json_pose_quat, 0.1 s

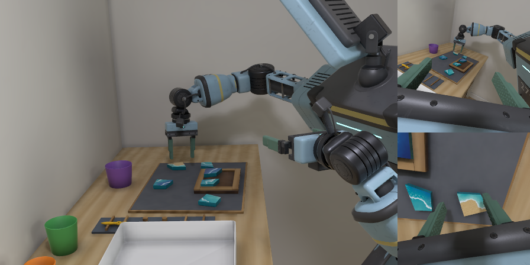R 458 -605 66, 6 5 -100, 99 -13 5, 66. L 432 111 299, 0 -100 -7, -100 0 -2, 110. Base. Camera 930 927 567, -32 -91 -25, -94 35 -5
{"right": {"position": [0.458, -0.605, 0.066], "rotation": [0.000, -0.750, -0.660, -0.040], "gripper": 0.066}, "left": {"position": [0.432, 0.111, 0.299], "rotation": [0.478, 0.513, -0.521, 0.486], "gripper": 0.110}, "base": [0.000, 0.000, 0.000]}

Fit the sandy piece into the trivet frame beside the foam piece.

{"right": {"position": [0.469, -0.623, 0.061], "rotation": [-0.004, -0.712, -0.703, -0.009]}}
